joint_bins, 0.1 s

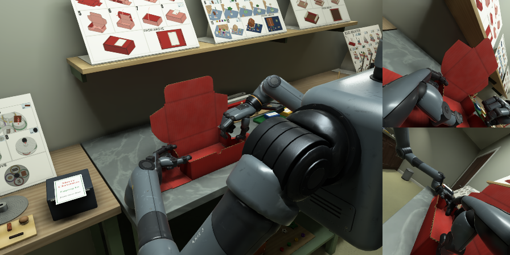R joints 22 26 -12 108 80 -80 -45, 535 -65 76, 5 37 -93, 13 92 37, 27, tips 17 17 108, 27 76 109, 6 44 75, -13 40 67. L joints 5 37 -12 102 109 -36 19, 570 120 62, 0 -100 -7, -100 0 3, 48, tips 25 -4 124, 28 -93 125, 6 -44 75, -13 -40 67. Torso joints 636. Base. Camera -172 525 555, 77 -47 -42, -54 -84 -5

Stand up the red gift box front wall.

128 128 128 128 128 128 128 80 128 128 128 128 128 128 128 128 128 128 128 128 128 128 128 128 128 128 128 96 129 124 128 128 134 128 128 128 127 128 128 127 128 128 128 128
